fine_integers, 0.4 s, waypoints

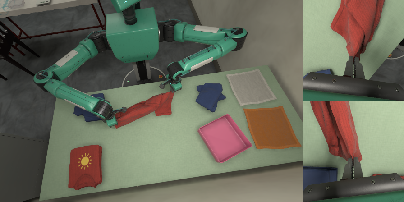R 603 -189 133, 2 0 -100, 96 28 2, 4. L 448 204 139, 3 0 -100, -95 -32 -3, 4. Base. Camera 865 58 947, -41 0 -91, 13 99 -6
60294,-18872,13349,18768,24988,121,351,44834,20443,13879,-25372,18208,-313,354,0,0,0

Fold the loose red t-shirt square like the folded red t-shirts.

61769,-19158,18740,19085,24395,441,0,48598,20881,19187,-25338,18256,-385,278,5,0,0
